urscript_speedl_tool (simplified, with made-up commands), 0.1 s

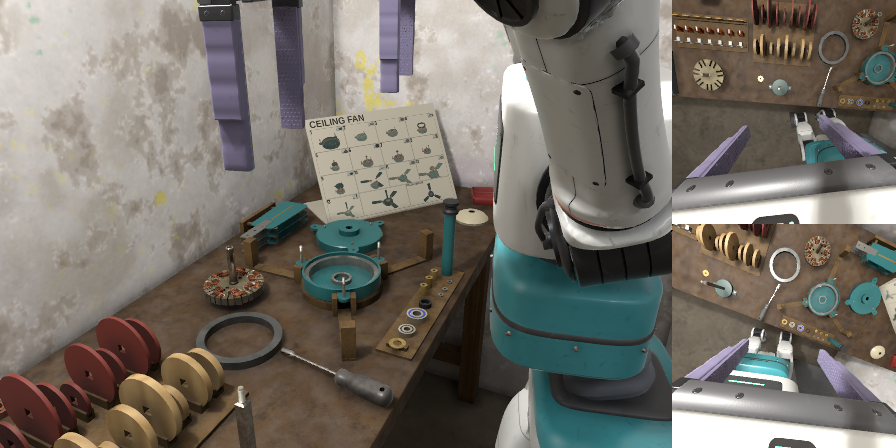R 86 134 816, 0 100 0, 26 0 97, 128. L -68 134 508, 0 100 0, 26 0 97, 128. Base. Camera 626, -1 41 91, 100 3 0

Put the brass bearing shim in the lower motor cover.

right: speedl(in_tool([0.000, 0.000, 0.000, 0.00, 0.00, 0.00]), a=5)
right: rq_move(0)
left: speedl(in_tool([0.000, 0.000, 0.000, 0.00, 0.00, 0.00]), a=5)
left: rq_move(0)
set_base([0.011, 0.000, 0.20])
